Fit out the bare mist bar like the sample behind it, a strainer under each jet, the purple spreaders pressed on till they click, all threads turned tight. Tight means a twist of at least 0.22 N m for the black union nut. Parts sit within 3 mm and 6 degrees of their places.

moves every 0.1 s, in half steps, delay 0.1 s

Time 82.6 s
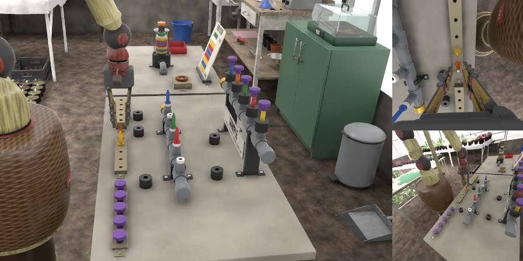C527 R448652561500600500401500486026e403493533

R497528497500500500481
R499516498
R499508498
R499502498
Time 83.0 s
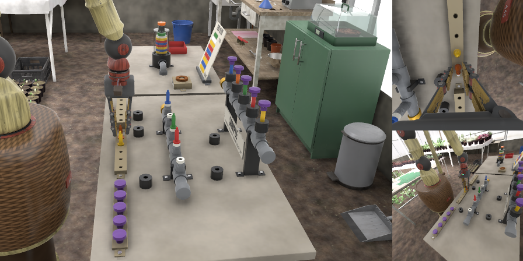C527 R448659561500600500401499486026e408497536

hold
hold
hold
hold
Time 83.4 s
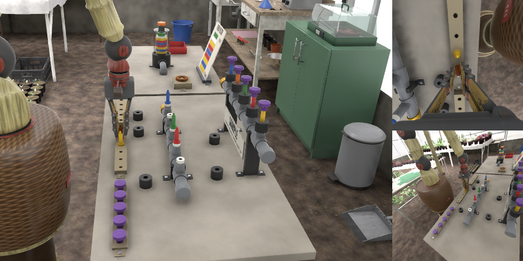C527 R448660561500600500401500486011e409497536

hold
R498496499500500500496
hold
hold
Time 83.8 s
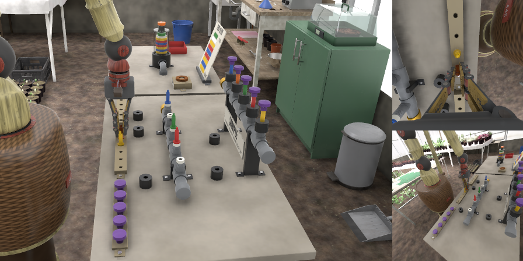C527 R448660561500600500401500486010e409497536

hold
R499494498502500499504
R497488497
R497480497500500500500
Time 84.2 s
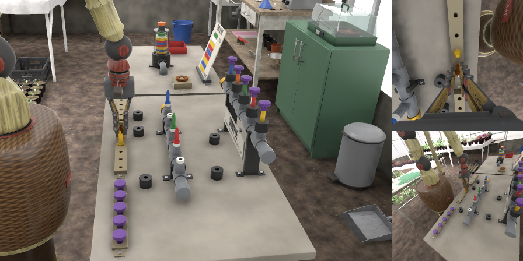C527 R448660561500600500401500486009e408497536

R501476498
R510468501
R524460504
R547450509
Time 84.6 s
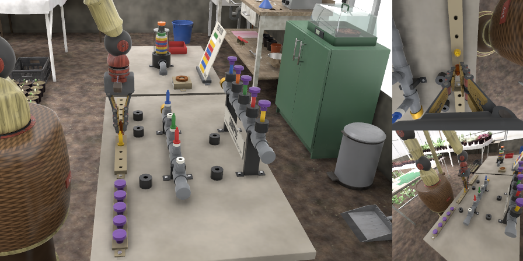C527 R449655561500600500401500486009e406495534

R569446512
R587444517
R592446519
R588450518
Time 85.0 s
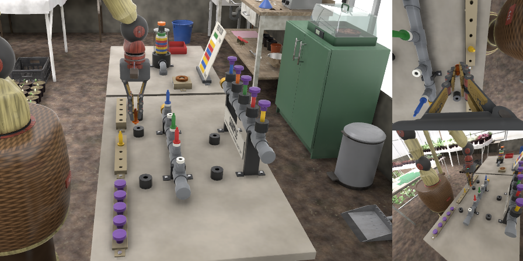C527 R463644564499600500401499486009e407493533

R579456515
R569466514
R559476512
R545490508
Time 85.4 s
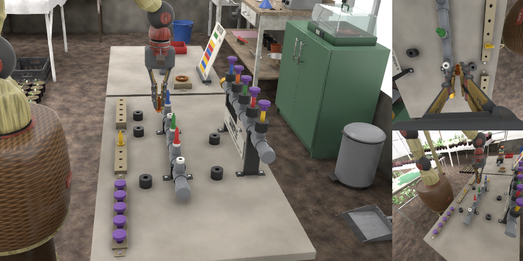C527 R481636568499600500401499486009e413494534

R530500504
R514504502
R504502499
hold
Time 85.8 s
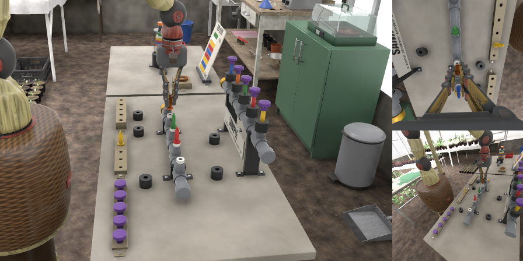C527 R489635570499600500401499486009e418496536

hold
R498498499
hold
hold
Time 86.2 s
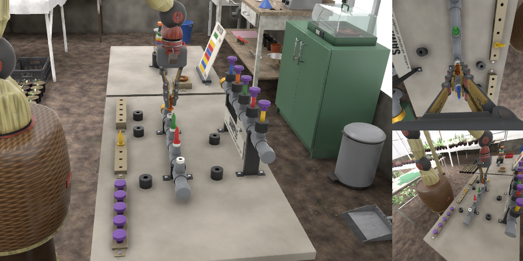C527 R489636570500600500401500486009e418496536

hold
R500498494
R501500490
R499504489
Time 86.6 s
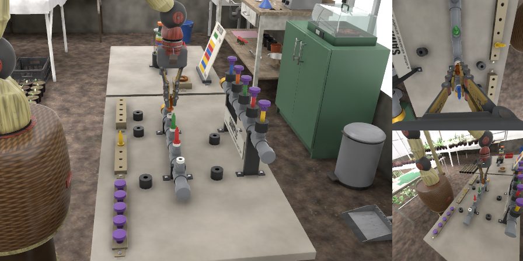C527 R489636569500600500401500486009e418496536

R498506491
R499506496
R499506498
R498506499
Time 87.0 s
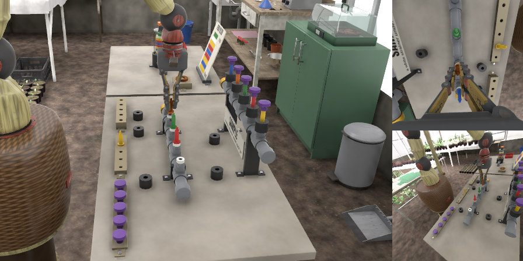C527 R489638568500600500401500486009e419497536

R497506497
R497502497
R499500498
R499498498
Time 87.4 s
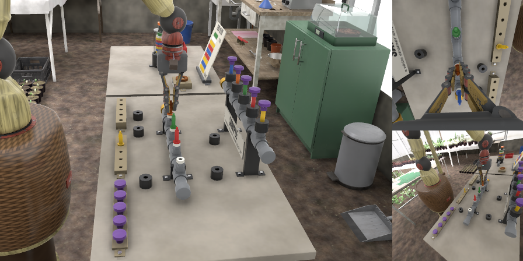C527 R489640568500600500401500486009e420497536

hold
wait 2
R498496499500500500517
hold
hold
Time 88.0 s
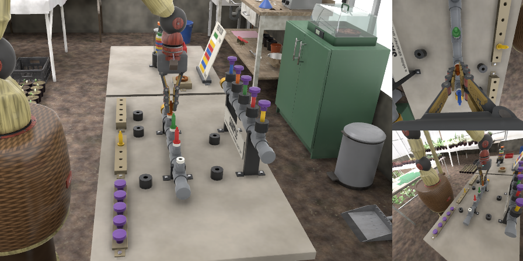C527 R489640568500600500401500486009e420497536

hold
hold
hold
hold
